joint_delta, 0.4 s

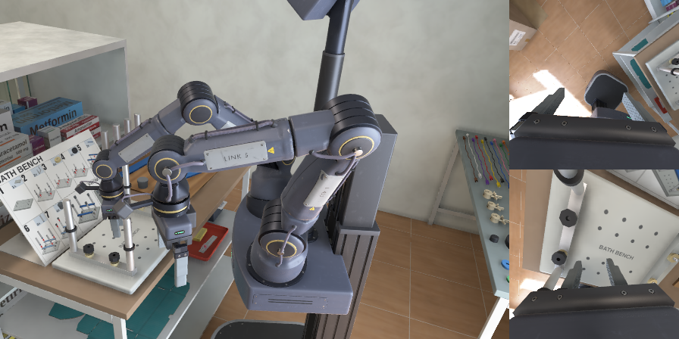R joints -41 67 -41 78 21 55 -1, 528 -46 833, -5 -4 -100, 10 -99 3, 46. L joints -9 -11 -18 112 -24 77 21, 299 348 1065, 0 0 -100, 43 -90 0, 110. Torso joints 502. Base. Camera 188 979 1618, -5 -88 -47, -100 1 8

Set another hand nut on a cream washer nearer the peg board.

R552415469627492418466500 B500500500
